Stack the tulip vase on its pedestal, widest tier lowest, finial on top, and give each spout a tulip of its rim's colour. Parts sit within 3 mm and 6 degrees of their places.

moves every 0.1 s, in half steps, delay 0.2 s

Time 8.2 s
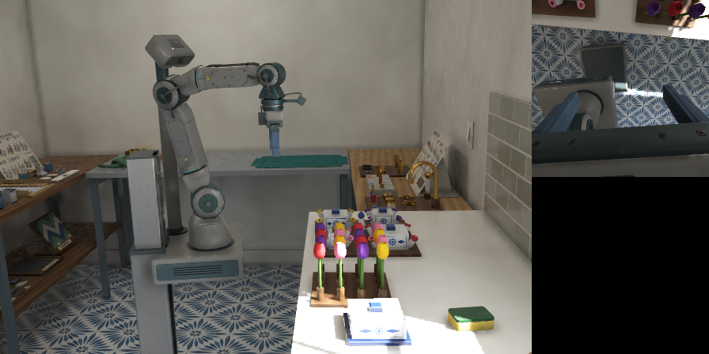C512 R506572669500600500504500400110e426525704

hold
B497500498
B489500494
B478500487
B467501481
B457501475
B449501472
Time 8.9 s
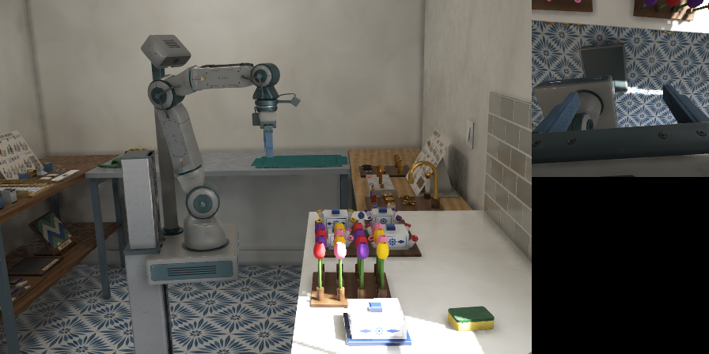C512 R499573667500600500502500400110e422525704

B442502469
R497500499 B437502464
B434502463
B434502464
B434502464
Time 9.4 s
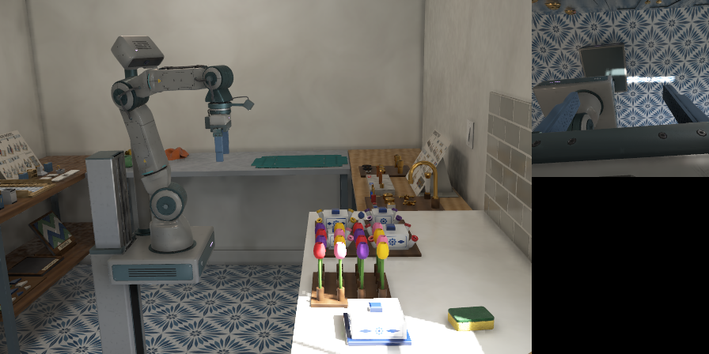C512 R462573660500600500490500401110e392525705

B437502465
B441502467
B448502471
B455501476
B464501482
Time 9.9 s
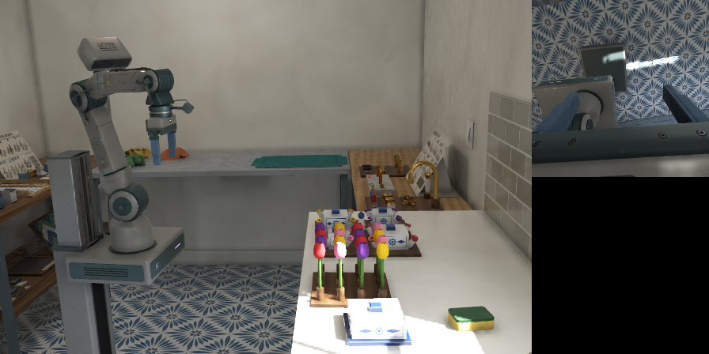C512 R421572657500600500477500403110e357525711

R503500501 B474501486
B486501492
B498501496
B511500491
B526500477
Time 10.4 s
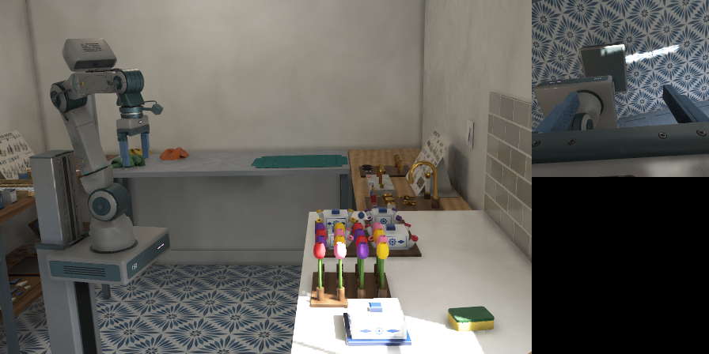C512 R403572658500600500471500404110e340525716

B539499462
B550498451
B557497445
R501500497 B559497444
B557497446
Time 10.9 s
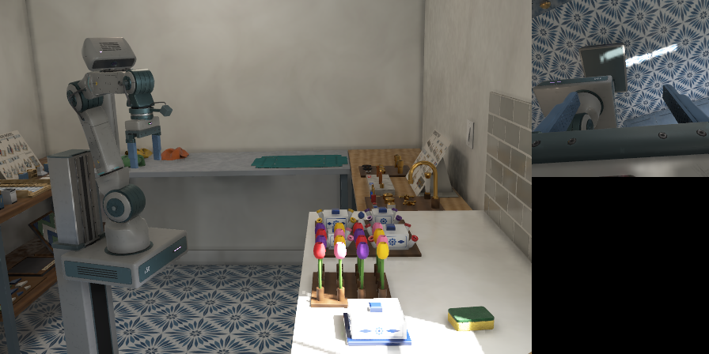C512 R414572646500600500461500408110e354525712

B552497452
B542498461
B530499473
B515499487
R498498504 B508499500
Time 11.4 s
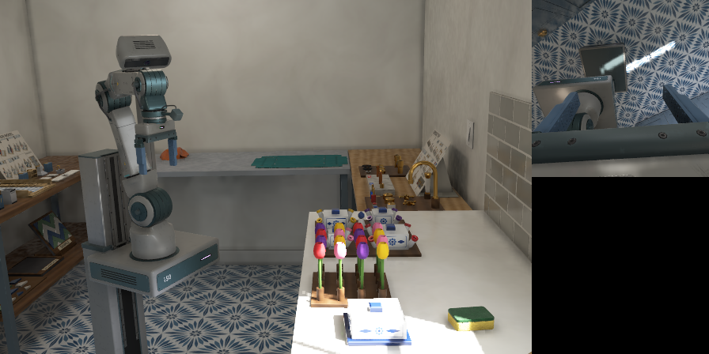C512 R426573625500600500445500416110e380525701

B512500514
B525500527
B539501538
B550502546
B557502553
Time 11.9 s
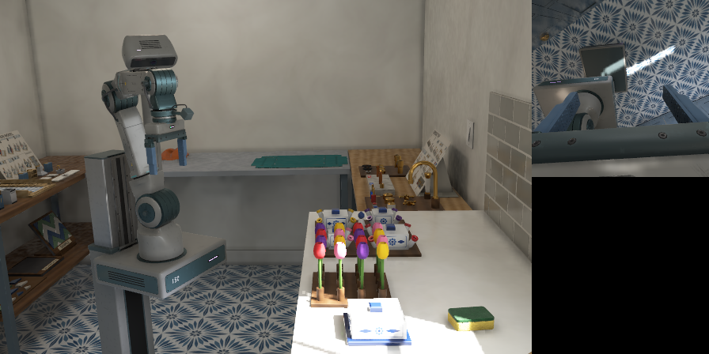C512 R436572622500600500448500415110e387525696

R503500501 B562503555
B563503557
B562503557
B557503552
B550502546
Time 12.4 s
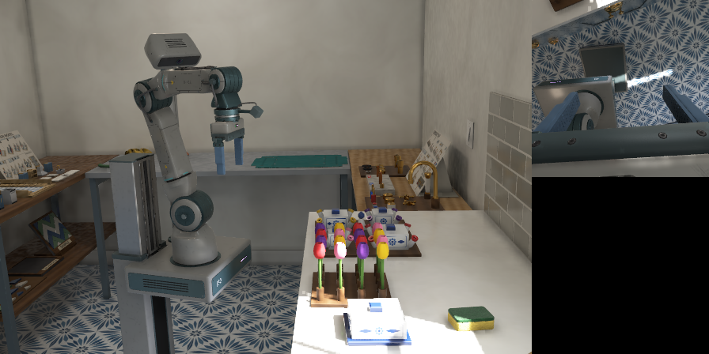C512 R480572617500600500466500406110e416525680

B541502537
B530501526
R496500500 B516501514
hold
hold
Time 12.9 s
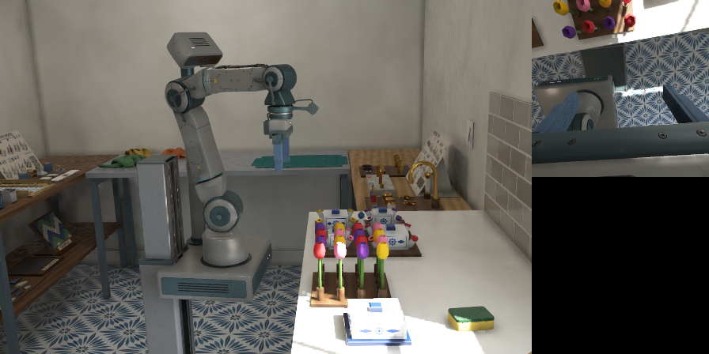C512 R511573619500600500480500402110e441525672

hold
hold
R502500499
hold
hold
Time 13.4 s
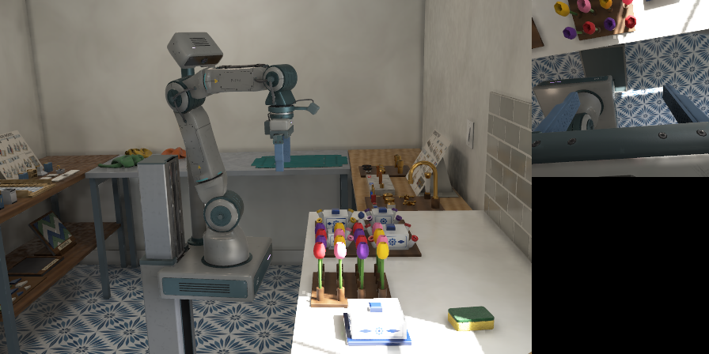C512 R510573619500600500480500402110e441525672

hold
R500496500 B500500500
R500484500e500484500
R500466500e500466500
R500456500e500456500
R500456500e500456500
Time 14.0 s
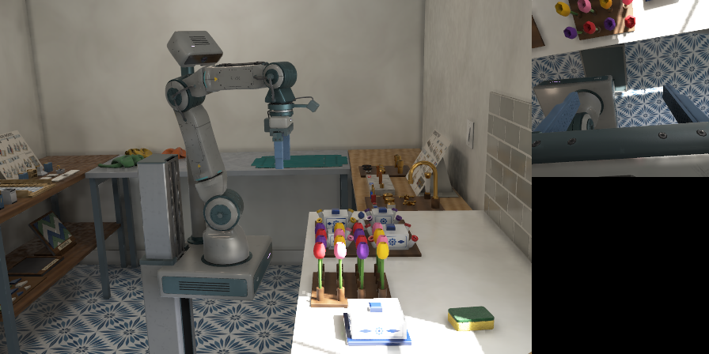C512 R510570619500600500480500402110e442524672

R500462500e500458500
R500478500e500472500
hold
hold
hold
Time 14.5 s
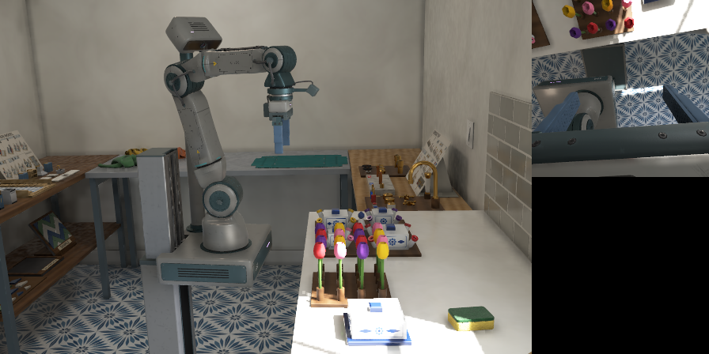C512 R510561619500600500480500402110e441513672

hold
R511510498500504500460
R526526496500510500460
R545544501500520500460
R560558506500528500471
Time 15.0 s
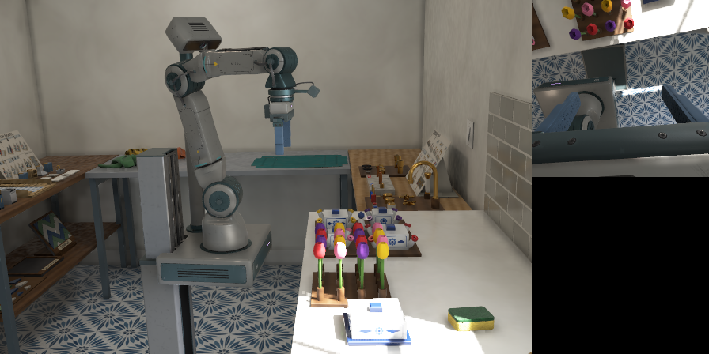C512 R512562619500600500478500402093e442513672

R565564507500534500500
R565564502500536500500
R561562496500536500500
R558558491499536498500
R553556484499536498500
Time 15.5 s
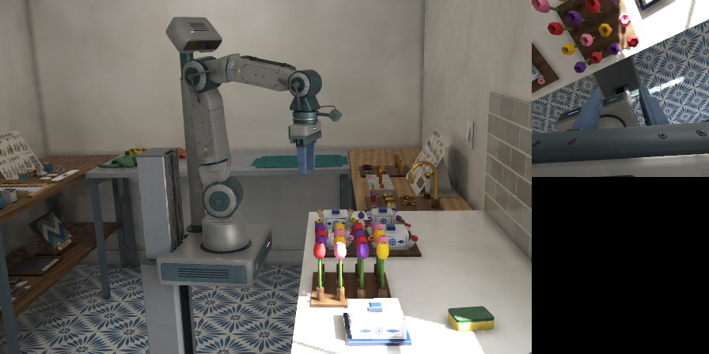C512 R528578620499600500451500413048e456511671

R550556479499536498500
R548554471500536500500
R544550464500536500500
R538548458499536498500
R533546451499536498500
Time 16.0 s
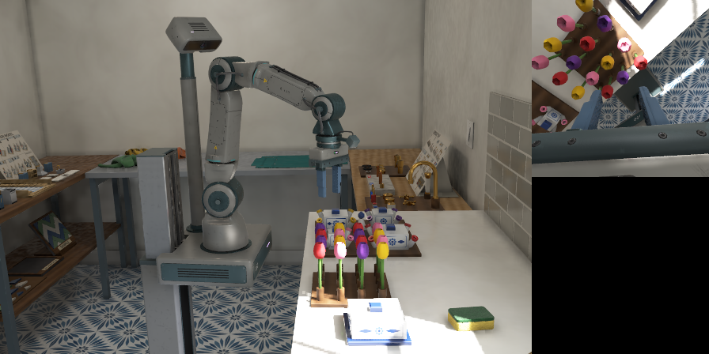C512 R542593614499600500425499434048e475511668

R529544444499536498500
R527542441500536500500
R524540436500536500500
R521538431499534498500
R518538426499534498500
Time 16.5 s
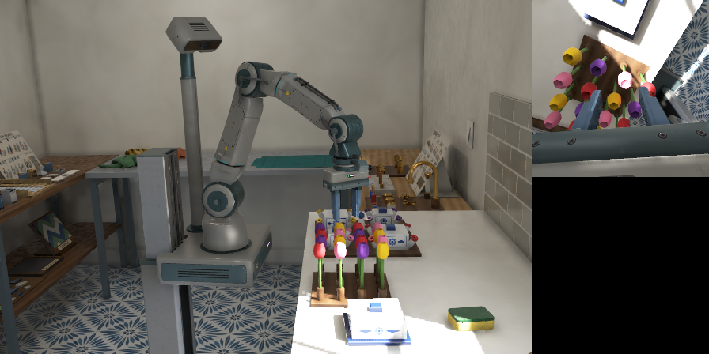C512 R550606600499600500407499464048e494516662

R517536421500536500500
R523536418500536500500
R528534419499532498500
R530526437499524498500
R526516458500516500500
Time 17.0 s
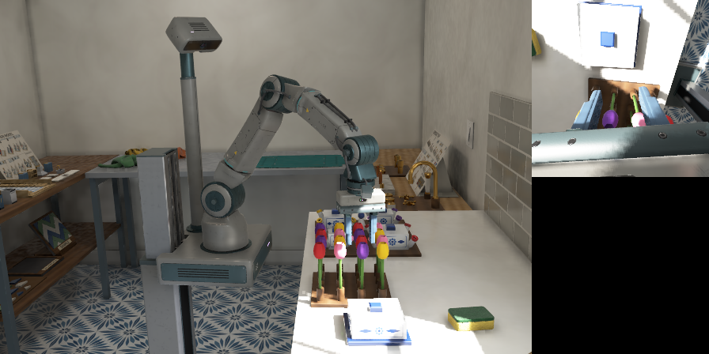C512 R556615579500600500400500496048e512527650

R516508481
hold
R498498501499500498500
hold
R501498502
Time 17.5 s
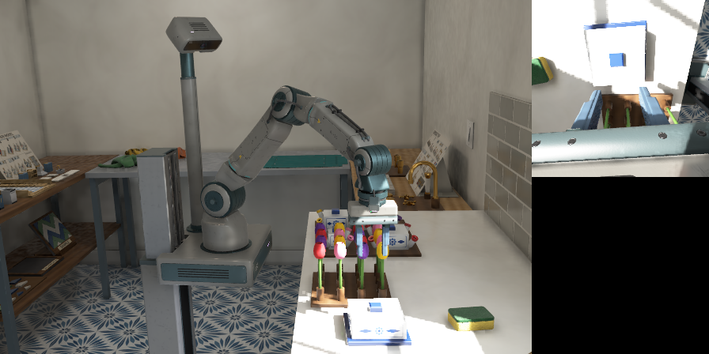C512 R561619571500600500400500506048e519534643

R504492510500498500500
R506484522500494500500
R515480552500486500500
R525484579500480500500
R530488599500474500500
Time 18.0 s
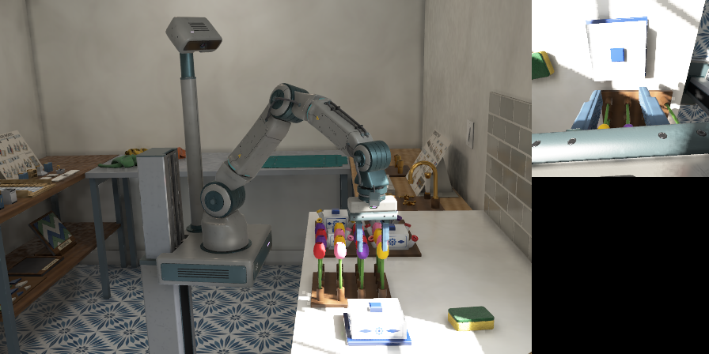C512 R562616574500600500400500503048e518533645

R529490604498472501500e483472560
R530494606500470500500
R530498606500468500500
R532500605500466500500
R532500605500464500500
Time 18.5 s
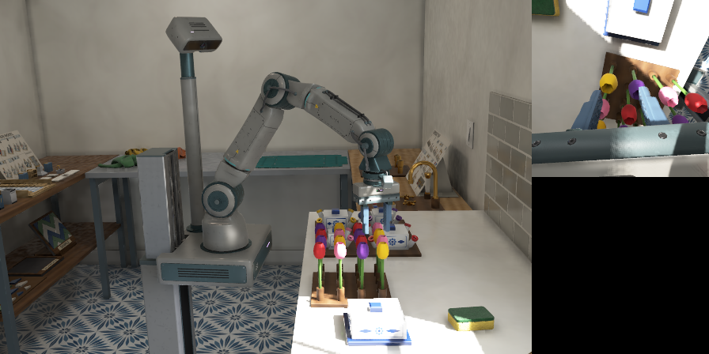C512 R570614601500600500403500477048e513525659

R532500605500464500500
R530504606501464502500
R530506606503462501500
R530506603502462499500
R530506603500464500500
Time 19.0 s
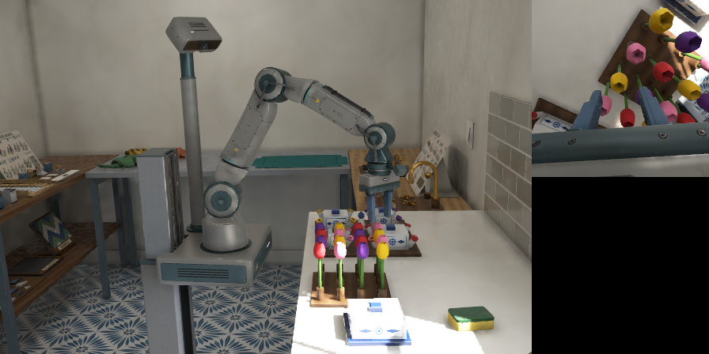C512 R579615633500600500418500443048e508521670

R530508603500462500500
R532512605500462500500
R532514605502464499500
R532514602502464499500
R532516602500464500500
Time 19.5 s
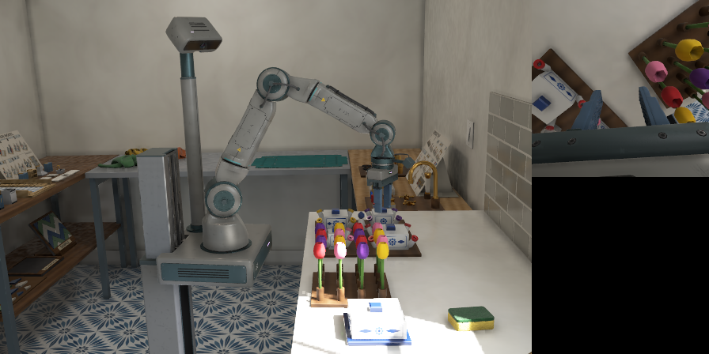C512 R586617658500600500440500420048e509521676

R532520602500466500500
R533522604502468499500
R532524602502468499500
R532528598500470500500
R531534593500472500500
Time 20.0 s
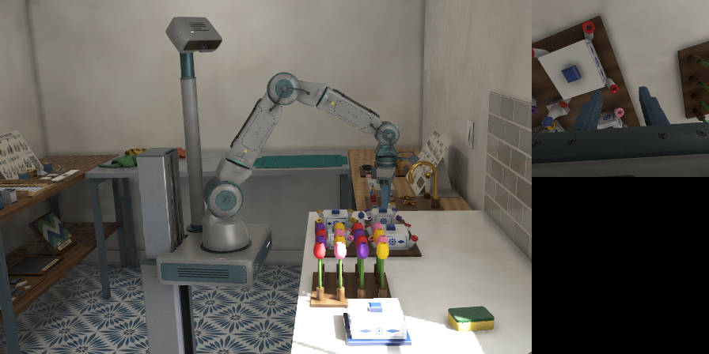C512 R595622686500600500468500405048e515525684

R528538584502476499500e533534538
R519536554502484499500
R510528527500492500500
R504516507
hold
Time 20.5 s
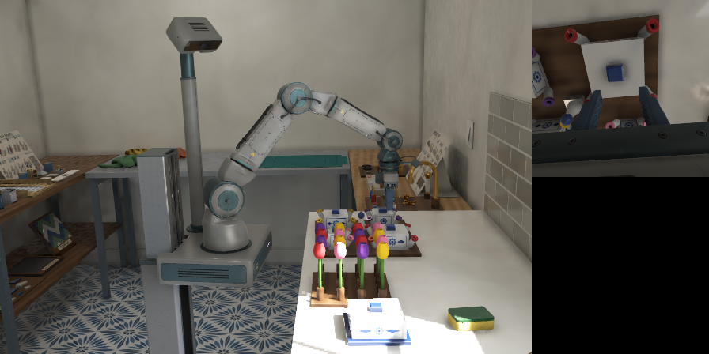C512 R602631707500600500489500401048e524534693

R498500501
hold
hold
hold
R506518501
R509542504
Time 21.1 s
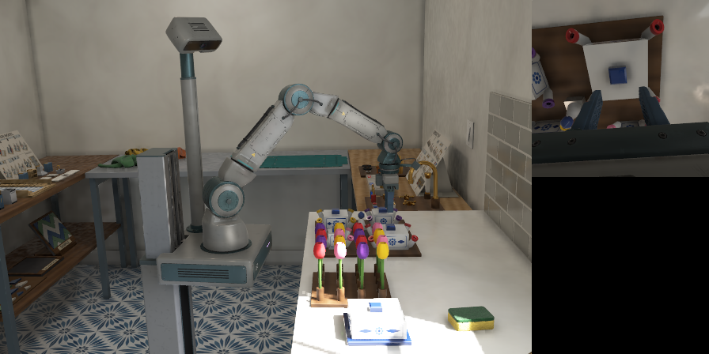C512 R602633708500600500490500401048e525535694

R509564504
R504570502
R500560500
R500542500
R500520500
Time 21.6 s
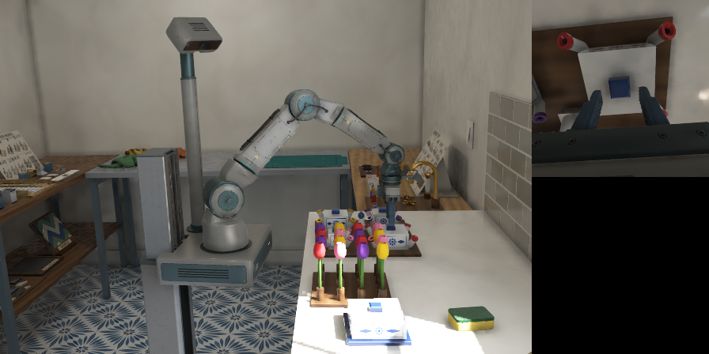C512 R604645708500600500490500401048e530540695

R499506498
hold
R500500500500500500460
R500500500500500500460
R500500500500500500469
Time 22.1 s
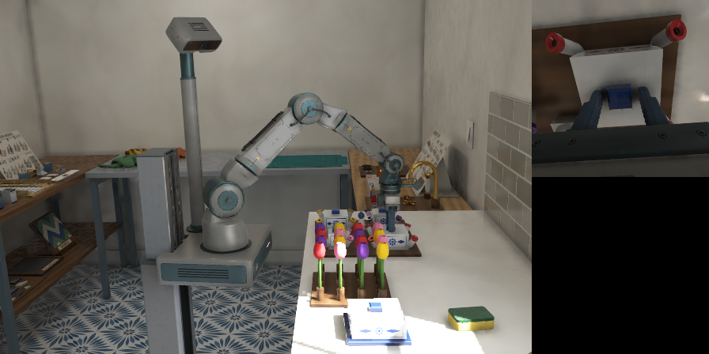C512 R604650708500600500490500401048e532543696

hold
R499496498
R501478497
R503454493
R507432472
R511420449
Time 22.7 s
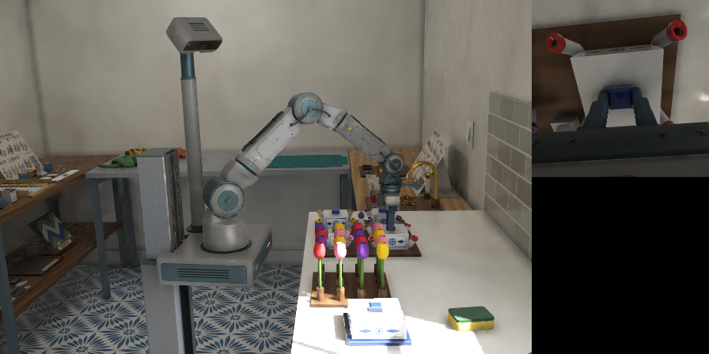C512 R604648708500600500490500401030e531541695

R515424425
R515432413
R514438407500508500500
R509444403500518500500
R505448401499526498500
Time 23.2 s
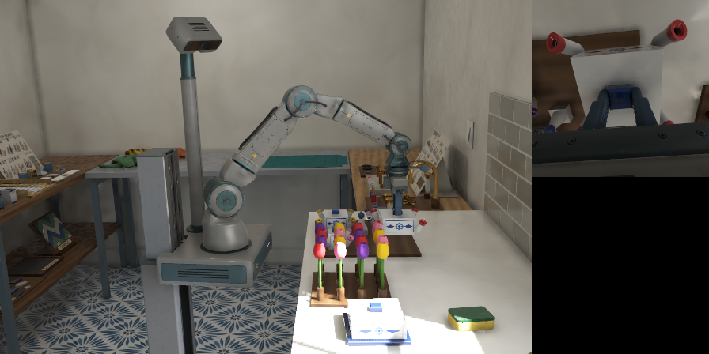C512 R607631693500600500490500401030e527536687

R504450399499528498500
R501454398500528500500
R498456398500530500500
R495458395500532500500
R492460395500532500500
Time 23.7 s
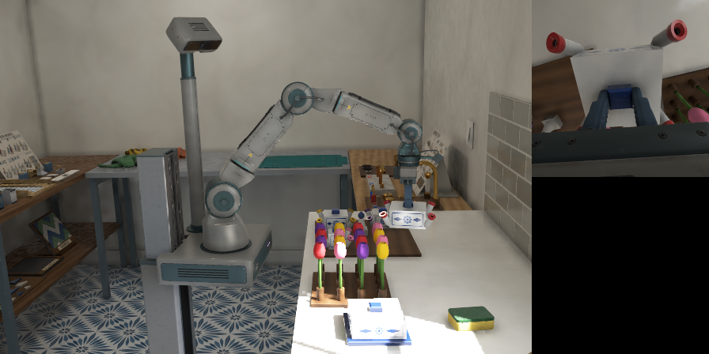C512 R608617666500600500468500405030e525533677

R487464395500534500500
R485468395500534500500
R480470395500534500500
R475474394499536498500
R470478394497536499500
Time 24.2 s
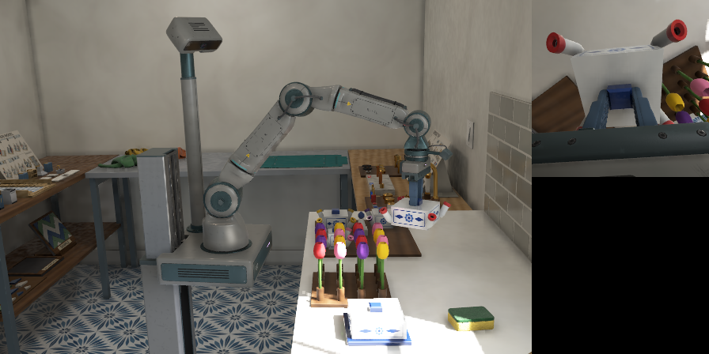C512 R606608638500600501440500420030e525533667

R467478396498536501500
R461484397500536500500
R456490398500536500500
R448496400500534500500e498506466
R446502404500534500500
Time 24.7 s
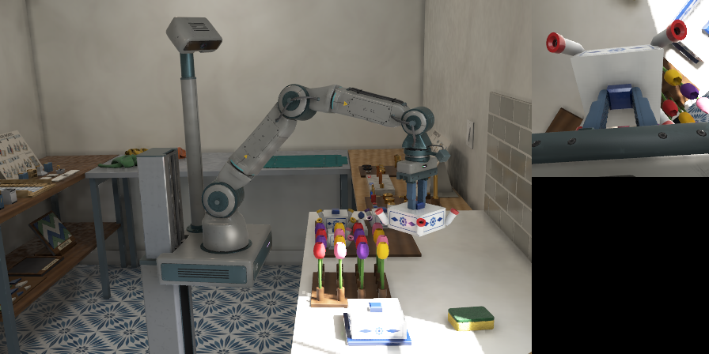C512 R597602607501600500415500448030e524534654

R440510410498534501500
R435518413498534501500
R432528420500532500500
R430538428500530500500
R429550438500528500500
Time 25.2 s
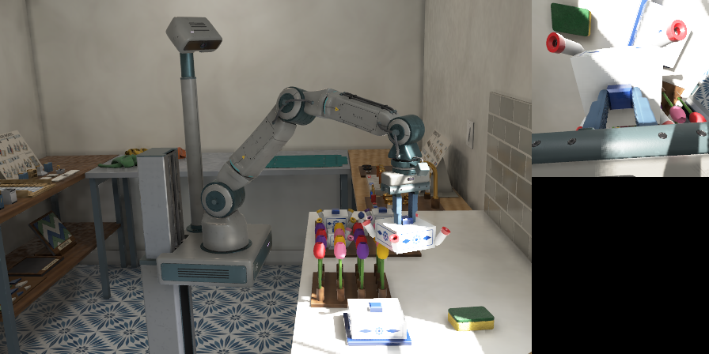C512 R583605584500600500403500474030e523535647

R431562449500528500500
R442576463500526500500
R455584473500524500500
R473574486498514501500
R488552496
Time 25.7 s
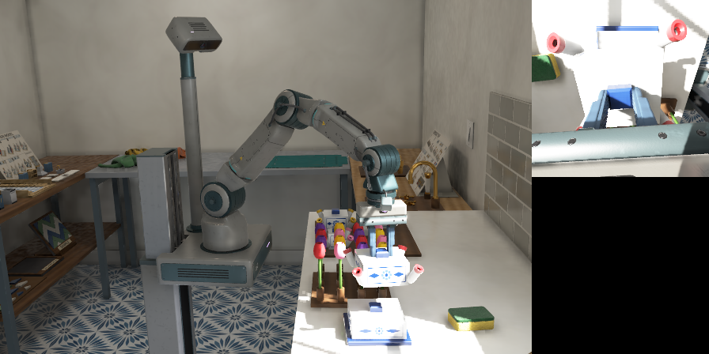C512 R565621568501600500400501501030e521537639

R497524502
R498504501
hold
R500496500500502500500
hold
hold
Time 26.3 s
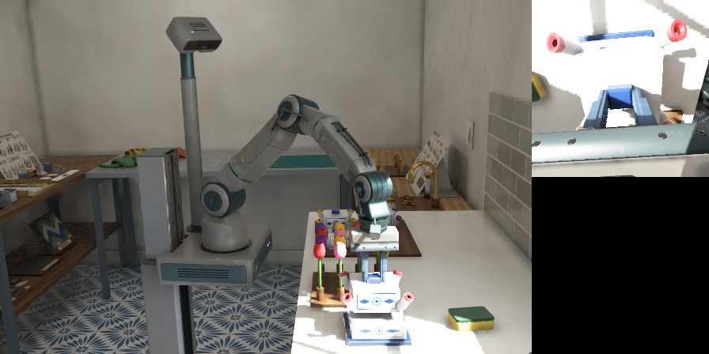C512 R561634566500600499400500507030e523540637

hold
R503496501
R506500501
R504504502
R501506502
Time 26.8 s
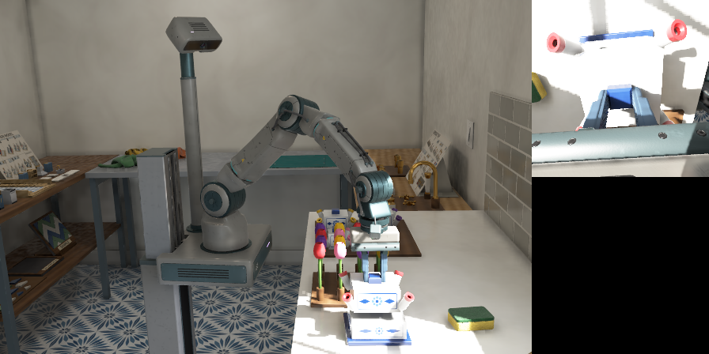C512 R562634566500600499400500508030e523541637

R498508501
R498508501
R498510501
R498510501
R497510499
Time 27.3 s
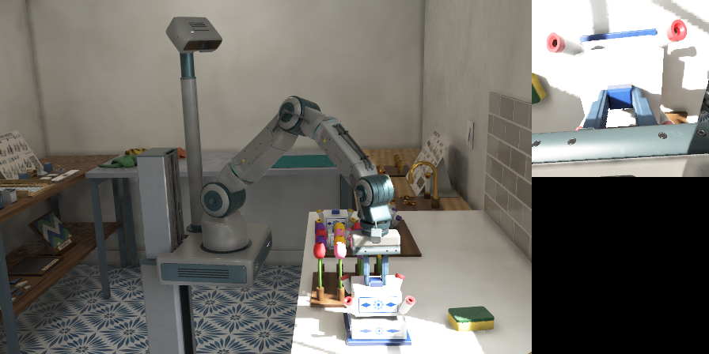C512 R562636566501600499400501508030e524541637

R497508499
R498506501
R498504501
hold
hold
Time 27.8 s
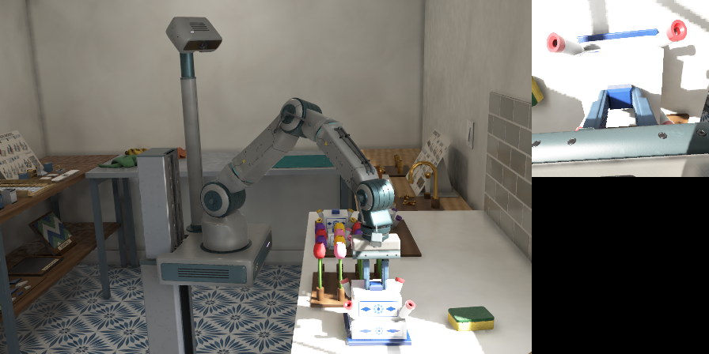C512 R562639566500600499400500508030e525542636

R500498500
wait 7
R500500500500500500518
hold
hold
hold
R498498501
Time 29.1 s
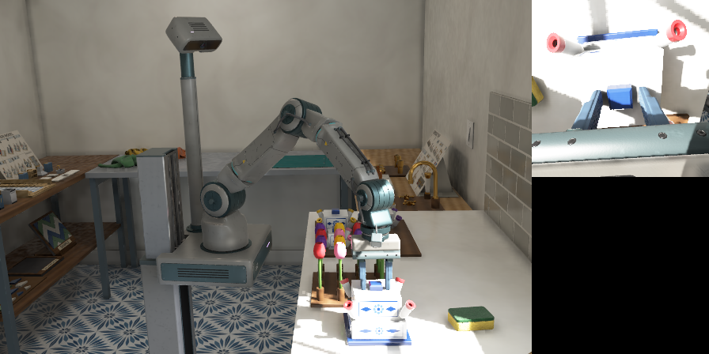C512 R562639566500600499400500508048e525543636

R498484501
R498464504
R498446520
R496436540
R496438566500496500500
R495446588500490500500
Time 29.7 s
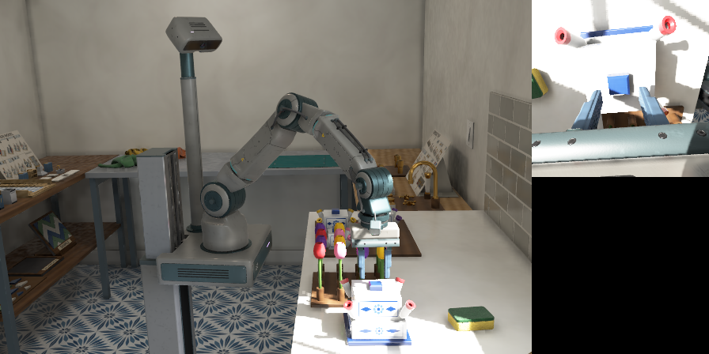C512 R562630569500600499400501508048e522539638

R495458599500482500500
R497468605501476502500
R498478607501474502500
R499484609500472500500
R500488610500470500500
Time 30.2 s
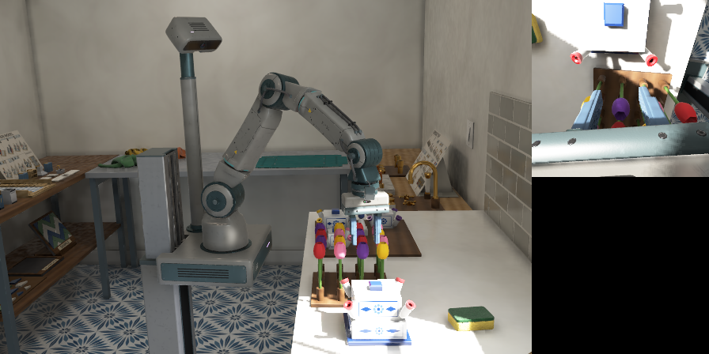C512 R560618594501600499400501493048e511525655

R500490610501470502500
R501494609501470502500
R501498609500468500500
R501500609500466500500
R501502609501466502500
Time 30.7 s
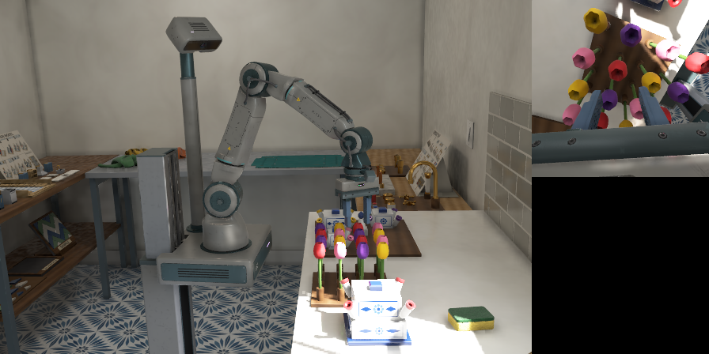C512 R560616623501600499406500466048e497517667

R501504609501466502500
R501504609503466501500
R501506609502466499500
R504508610500466500500
R504510610501466502500
